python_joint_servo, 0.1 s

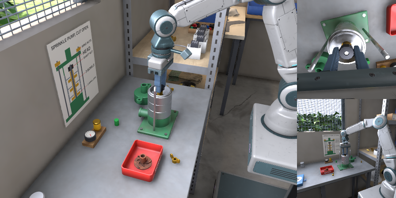R joints 6 22 37 93 -14 69 -141, 523 184 166, 0 0 -100, 10 100 0, 31. Torso joints 442. Base. Camera 303 912 629, 28 -78 -56, -94 -34 1
arm.servo_j([0.108, 0.392, 0.640, 1.630, -0.248, 1.201, -2.460])
arm.gripper.move(0.031)
torso.move(0.442)
base.move(0.000, 0.000, 0.000)

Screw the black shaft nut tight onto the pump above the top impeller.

arm.servo_j([0.028, 0.376, 0.529, 1.627, -0.203, 1.193, -1.958])
arm.gripper.move(0.000)
